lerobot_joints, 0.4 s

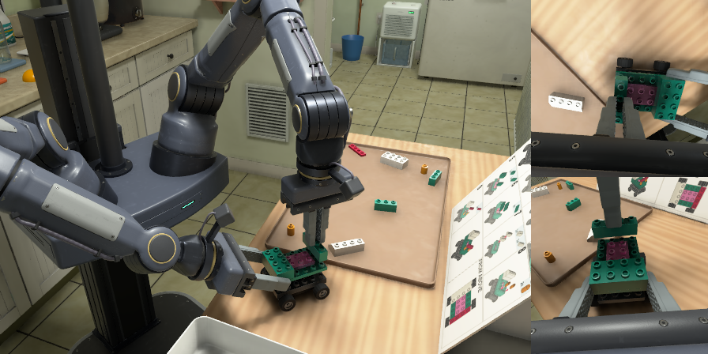R joints 27 51 34 109 64 15 -141, 512 -13 57, 34 80 -49, 92 -39 0, 63. L joints -17 47 4 76 -24 66 9, 542 61 105, 0 0 -100, -39 -92 0, 8. Torso joints 522. Base. Camera 936 -464 609, -60 62 -51, 72 69 -1
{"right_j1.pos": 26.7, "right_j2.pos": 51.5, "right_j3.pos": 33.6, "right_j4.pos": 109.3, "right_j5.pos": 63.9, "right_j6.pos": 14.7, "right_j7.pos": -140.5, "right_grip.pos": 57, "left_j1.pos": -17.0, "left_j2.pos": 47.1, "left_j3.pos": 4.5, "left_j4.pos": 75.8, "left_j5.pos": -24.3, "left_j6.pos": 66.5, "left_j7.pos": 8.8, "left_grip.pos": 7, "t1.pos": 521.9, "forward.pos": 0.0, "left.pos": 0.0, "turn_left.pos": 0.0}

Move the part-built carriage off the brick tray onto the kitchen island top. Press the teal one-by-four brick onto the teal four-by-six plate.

{"right_j1.pos": 26.5, "right_j2.pos": 51.6, "right_j3.pos": 33.3, "right_j4.pos": 109.3, "right_j5.pos": 63.8, "right_j6.pos": 14.5, "right_j7.pos": -140.4, "right_grip.pos": 48, "left_j1.pos": -16.9, "left_j2.pos": 47.2, "left_j3.pos": 4.4, "left_j4.pos": 75.8, "left_j5.pos": -24.4, "left_j6.pos": 66.3, "left_j7.pos": 8.9, "left_grip.pos": 0, "t1.pos": 521.7, "forward.pos": 0.0, "left.pos": 0.0, "turn_left.pos": 0.0}
